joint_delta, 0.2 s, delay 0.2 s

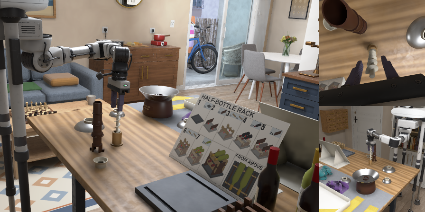R joints -16 94 83 126 79 92 68, 485 -285 176, -6 0 -100, -1 100 0, 47. Torso joints 663. Base. Camera -160 -1459 598, 57 77 -29, 81 -58 7

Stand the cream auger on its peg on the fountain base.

R495491519496523491512466 B500500500
